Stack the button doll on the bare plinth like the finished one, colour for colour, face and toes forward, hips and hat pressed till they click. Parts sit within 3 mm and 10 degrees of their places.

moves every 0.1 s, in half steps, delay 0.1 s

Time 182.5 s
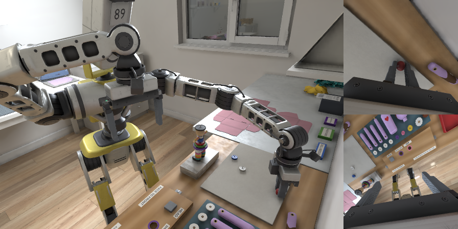C527 R477570366500600500416500446110e406528358 L583645382500600500484500401022e551584447

L457436532
L442428543
L433428548
L430430550
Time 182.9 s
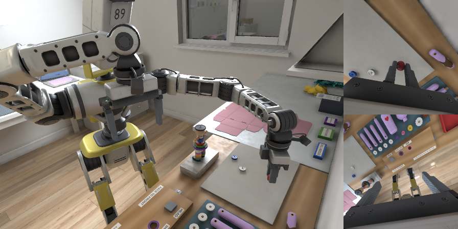C527 R477570366500600500416500446110e406528358 L573630390501600499484499401022e557578462

L428432551
L428432553
L427434553
L425438554e500476539
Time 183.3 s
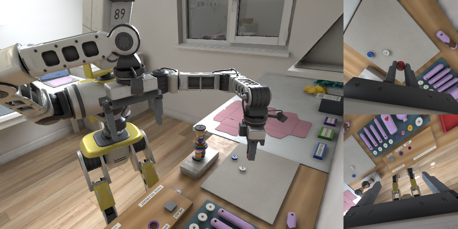C527 R477570366500600500416500446110e406528358 L558615401501600499484499401022e558574473

L423442555e500474537
L420446558
L420448558
L417456557
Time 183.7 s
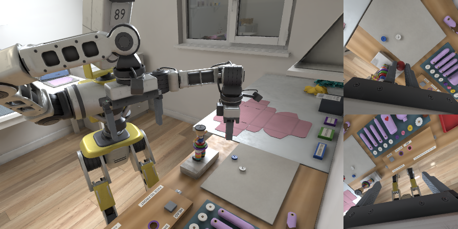C527 R477570366500600500416500446110e406528358 L541603413501600499484499401022e558569480

L417466557
L430480550
L448494536
L470502521
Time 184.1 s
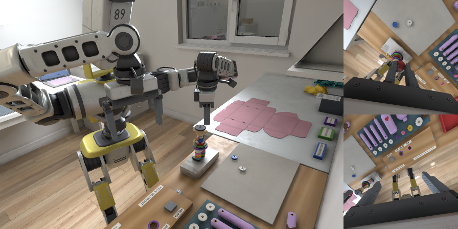C527 R477570366500600500416500446110e406528358 L525597424501600500484500401022e557567483

L488502507
L496500501
hold
hold
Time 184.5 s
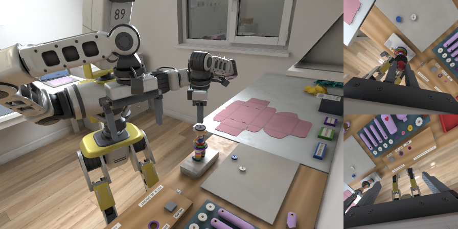C527 R477570366500600500416500446110e406528358 L522597426500600500484500401022e557567484

L502510499
L502518499
L500518500
L500514500
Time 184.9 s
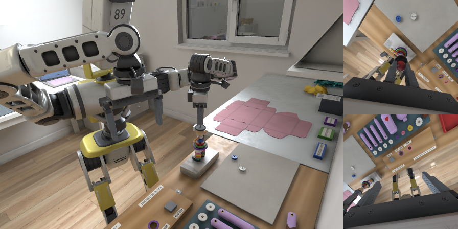C527 R477570366500600500416500446110e406528358 L522600426500600500483500401022e557568484

L500514500
L500514500
L500514500
L500514500
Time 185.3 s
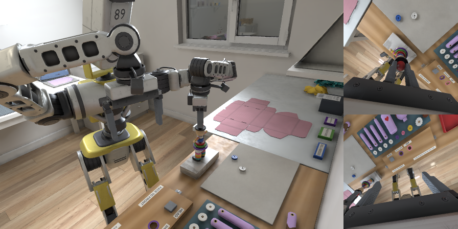C527 R477570366500600500416500446110e406528358 L522603426500600500484500401022e557569485

L500518500
L500522500
hold
hold
L500510500
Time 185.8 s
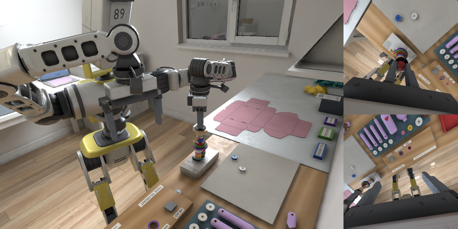C527 R476570367500600500416500446110e406528358 L522603426501600499484499401022e557569485

L500498500
L499496498
hold
hold
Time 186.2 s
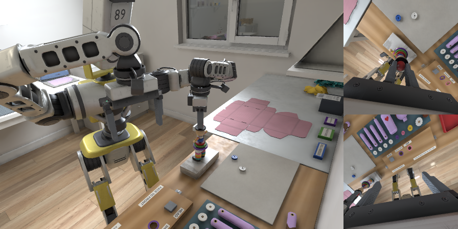C527 R477570366500600500416500446110e406528358 L522603426500600500484500401022e557570485

hold
L500496500500500500510
L500496500500500500509
hold
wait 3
